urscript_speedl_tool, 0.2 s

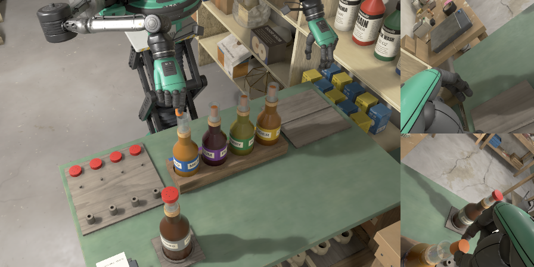R -82 725 819, -1 100 0, 28 0 -96, 7, tips 17 31 125, 16 61 126, 6 44 68, -10 41 60, -22 40 55. L 357 786 1093, -1 100 0, -48 0 88, 53, tips 15 -13 124, 24 -80 126, 7 -81 125, -10 -40 66, -22 -40 59. Base. Camera 1043, -2 71 70, 100 3 0

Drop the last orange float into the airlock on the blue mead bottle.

speedl(in_tool([0.024, -0.006, 0.033, 0.08, -0.07, 0.00]), a=5) # right
rq_move(255) # right
set_thumb([0.000, 0.000, 0.000]) # right
set_index([0.000, 0.000, 0.000]) # right
set_middle([0.000, 0.000, 0.000]) # right
set_ring([0.000, 0.000, 0.000]) # right
set_little([0.000, 0.000, 0.000]) # right
speedl(in_tool([0.000, 0.000, 0.000, 0.00, 0.00, 0.00]), a=5) # left
rq_move(115) # left
set_thumb([0.000, 0.000, 0.000]) # left
set_index([0.000, 0.000, 0.000]) # left
set_middle([0.000, 0.000, 0.000]) # left
set_ring([0.000, 0.000, 0.000]) # left
set_little([0.000, 0.000, 0.000]) # left
set_base([0.000, 0.000, 0.00])
